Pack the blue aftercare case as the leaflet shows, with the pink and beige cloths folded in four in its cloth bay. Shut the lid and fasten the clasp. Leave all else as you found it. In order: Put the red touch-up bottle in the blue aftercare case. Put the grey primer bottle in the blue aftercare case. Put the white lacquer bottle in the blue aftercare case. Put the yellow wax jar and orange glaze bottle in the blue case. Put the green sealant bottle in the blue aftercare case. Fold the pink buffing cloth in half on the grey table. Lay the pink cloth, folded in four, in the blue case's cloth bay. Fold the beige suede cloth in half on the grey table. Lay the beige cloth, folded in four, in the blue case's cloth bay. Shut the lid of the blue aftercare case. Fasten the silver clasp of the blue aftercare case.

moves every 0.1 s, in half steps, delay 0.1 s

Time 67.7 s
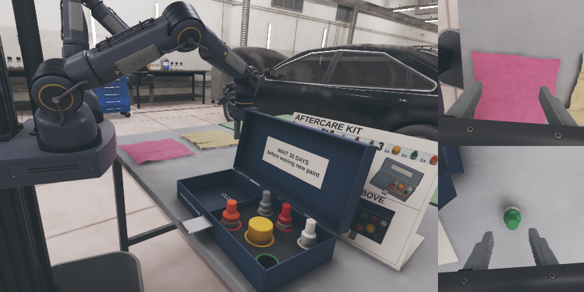C518 R529570479500600500449500586049e482479425 L419550546500600500582500557080e364437534

R499544502e512528502
R497548500
R498544499
R498536499
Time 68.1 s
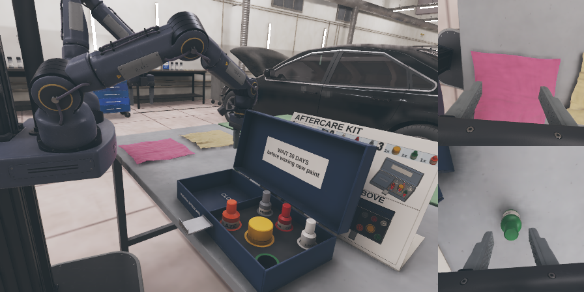C518 R529580480500600500449500586049e484485426 L419550546500600500582500557080e364437534

R498524499
R498514499
R498506499
hold
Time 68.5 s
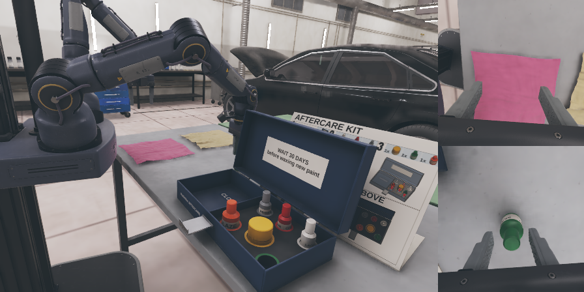C518 R529584480500600500449500586049e485487427 L419550546500600500582500557080e364437534

R498498499
R498498499500500500460
R498498499500500500460
R498498499501500498460
hold
R498498499500500500460
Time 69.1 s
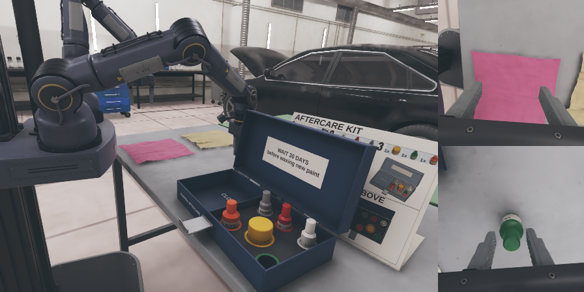C518 R529584480500600500449500586028e485487427 L419550546500600500582500557080e364437534

R498498499500500500472
hold
hold
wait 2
R498486499
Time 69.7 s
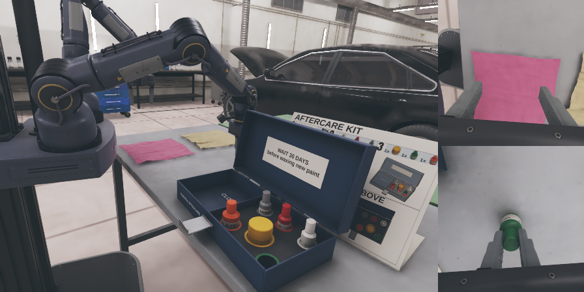C518 R529584480500600500449500586020e485487427 L419550546500600500582500557080e364437534

R498472499
R494450498
R488434493
R478420485
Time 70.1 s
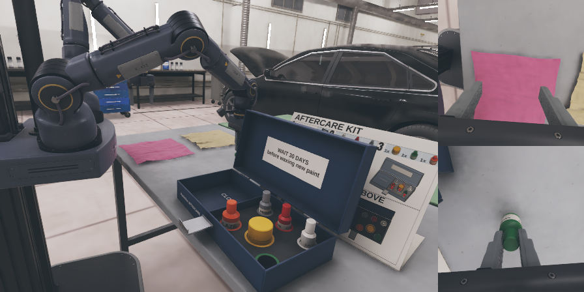C518 R528574479501600500449500586020e482480425 L419550546500600500582500557080e364437534

R465416477
R452416470
R443418462e460436450
R441422458499500502500
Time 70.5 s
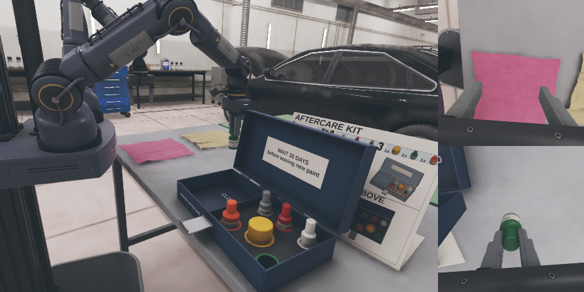C518 R518556473501600500449500586020e474465415 L419550546500600500582500557080e364437534

R448432453
R462448442
R480470428
R498490412
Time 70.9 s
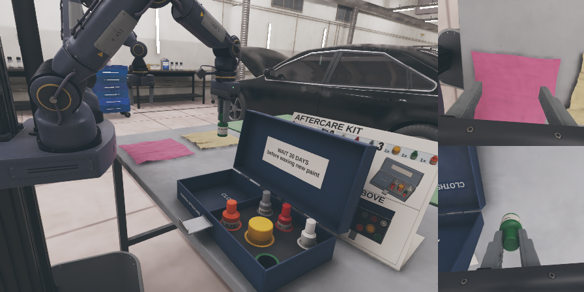C518 R510545461500600500449500586020e465455404 L419550546500600500582500557080e364437534

R512506402
R517514398
R520516398
R521516397
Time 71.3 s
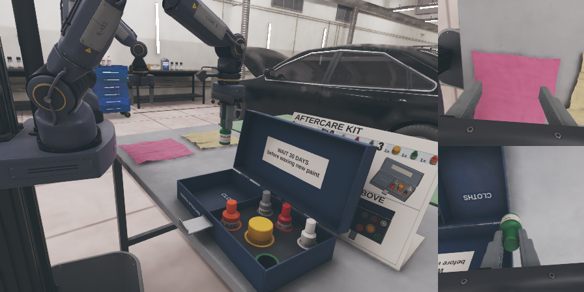C518 R514547439500600500449500586020e460454394 L419549546500600500582500557080e364437534

R521516394e488506454
R519516395
R520516398
R520516398
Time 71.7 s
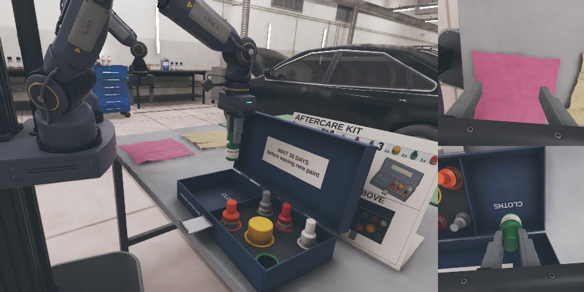C518 R519551416500600500449500586020e457455385 L419549546500600500582500557080e364437534

R521516397
R520516398
R520516398
R519514395
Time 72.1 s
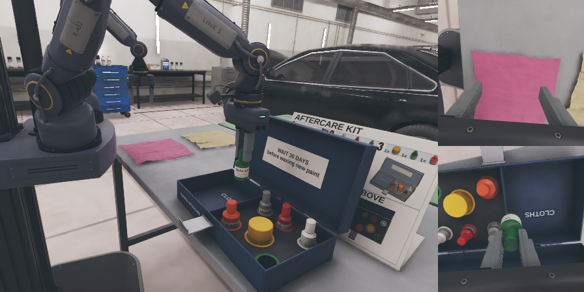C518 R523555393500600500449500586020e457458378 L419549546500600500582500557080e364437534

R519514395e504528463
R520516398
R518516400
R520516401
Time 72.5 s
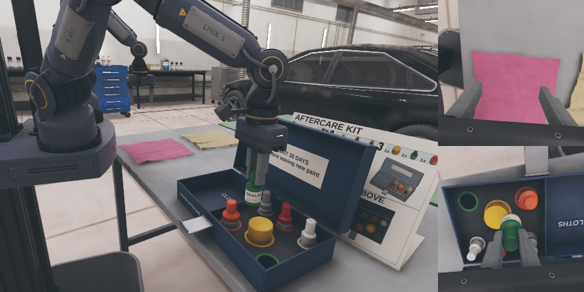C518 R528559371500600500449500586020e458465370 L420549546500600500582500557080e364437534

R519518402
R515526417
R510534436
R507540462
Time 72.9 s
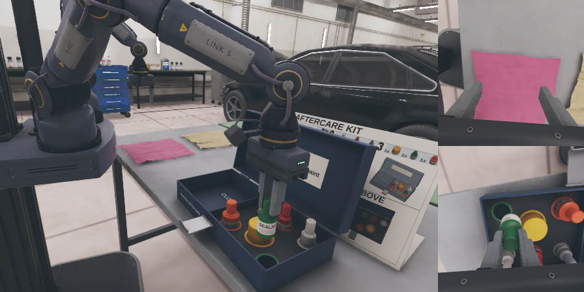C518 R532565353500600500449500586020e462474365 L420549546500600500582500557080e364437534

R504540482
R499530494
R497518500
R498508503
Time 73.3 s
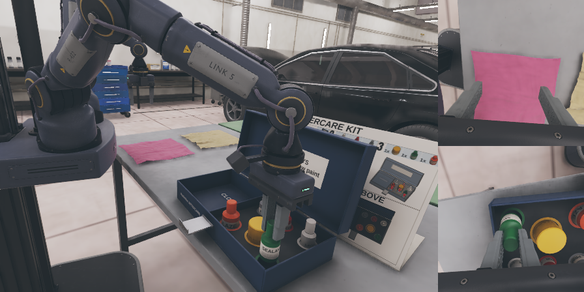C518 R533572350500600500449500586020e464478364 L420549546500600500582500557080e364437534

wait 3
R497496500
hold
R497496500
hold
hold
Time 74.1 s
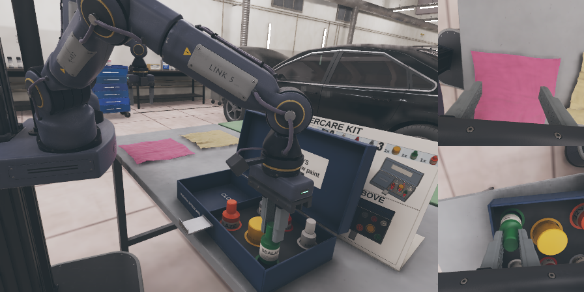C518 R532573350500600500449500586020e464478364 L420549546500600500582500557080e364437534

R498502503
R498508503
R498518503
R498526503
R499530502
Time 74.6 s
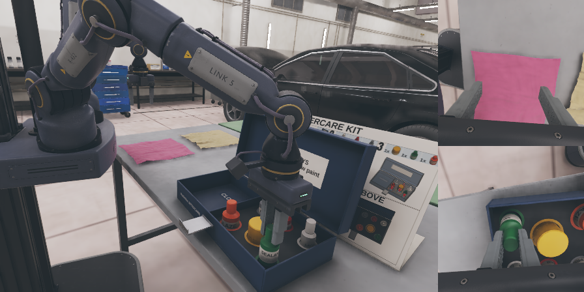C518 R532576351500600500449500586020e465480363 L420549546500600500582500557080e364437534

R497526500
R497518500
R497510500
hold
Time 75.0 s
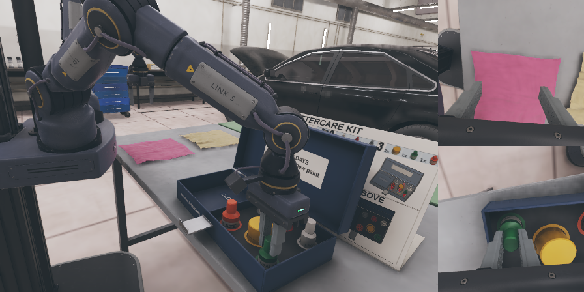C518 R532581351500600500449500586020e466483363 L420549546500600500582500557080e364437534

hold
hold
R499498502500498500514
hold
R499498502500500500500
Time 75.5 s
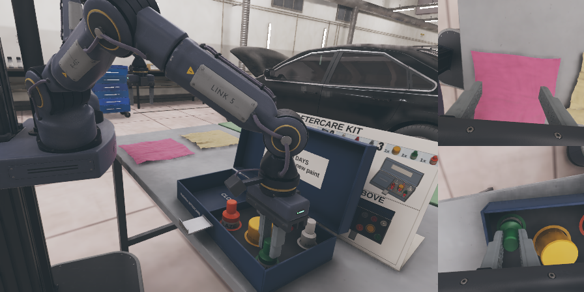C518 R532582351500600500449500586020e466483363 L420549546500600500582500557080e364437534

hold
hold
hold
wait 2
R497486500 L507510508500500500475
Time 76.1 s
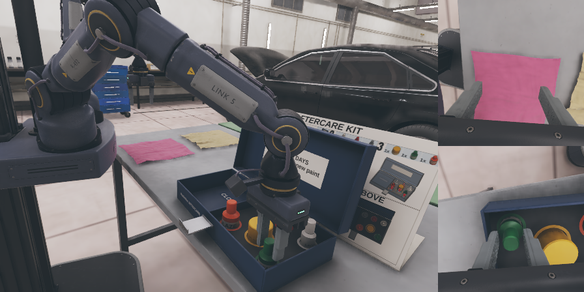C518 R533582351500600500449500586034e466483363 L420549546500600500582500557080e364437534

R496470502500500500521 L519522515500498500500
R494452508500502500500 L536540526500496500500
R490438515500506500500e479462504 L551558538500496500500
R483440535500512500500 L564572548500494500500
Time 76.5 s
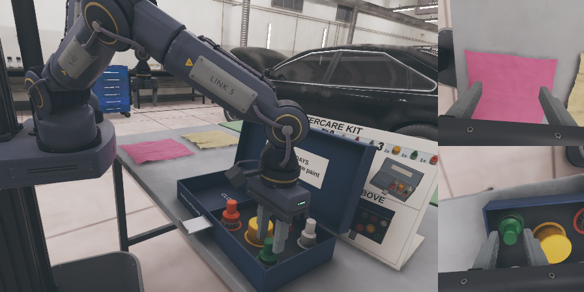C518 R532575352500600500450500587034e463477364 L426556550499600500581500559067e382438536

R475456554500518500500 L568576549501494498500
R469474578500522500500 L567574548500494497500
R465490595500524500500 L559564542
R463502601500526500500 L542544531501496498500
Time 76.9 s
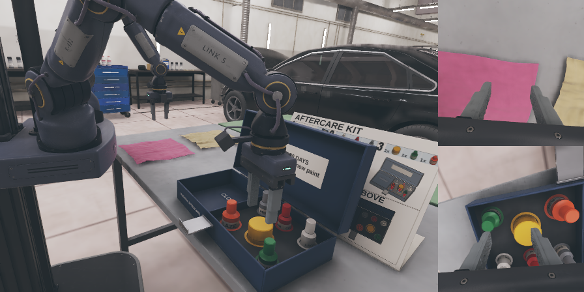C518 R527567365500600500463500593055e459466370 L440572560499600500578501562055e405449543

R462504603500526500500 L526528518
R464504599500526500500 L511512509
R466504601502526501500
R465506602502526501500
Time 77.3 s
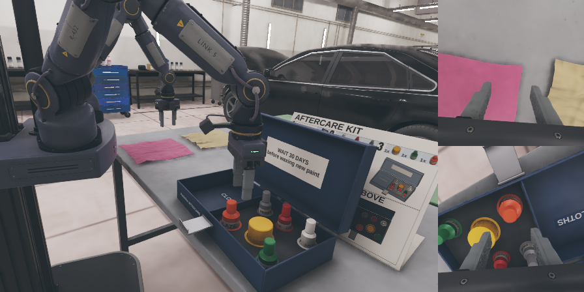C518 R519568388500600499482501598055e459460378 L446578564500600500577500563055e409452545

R465506602500526500500e507488536
R466504601501524498500
R466506601501524498500
R466506601500526500500
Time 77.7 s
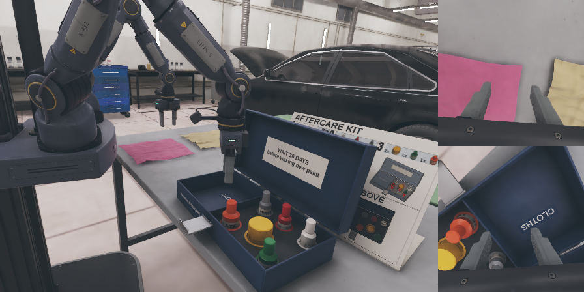C518 R512570410500600500501500600055e461457387 L446578564500600500578500563055e409452545

R466506601502526501500 L499500502
R465506602502526501500
R463506604500526500500
R465506602500526500500
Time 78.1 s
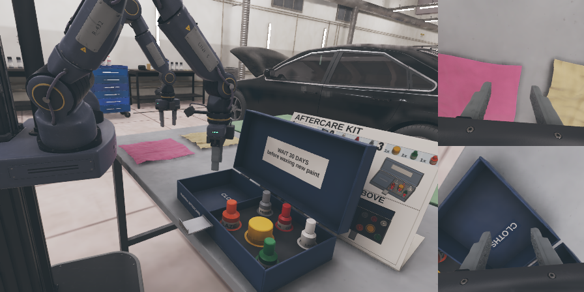C518 R505572433500600500520500598055e464455400 L446578564500600500578500563055e409452545

R465506602500526500500
R465506602500526500500e513506567
R465504602501526498500
R466506601503526500500
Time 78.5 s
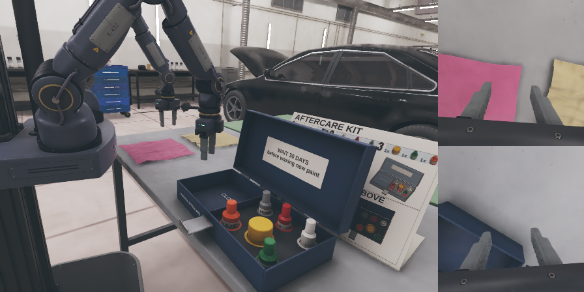C518 R497573455500600499539501592055e466456415 L446578564500600500578500563055e409452545

R465506602502526501500
R467506599500526500500
R465506602500526500500
R463506601500526500500
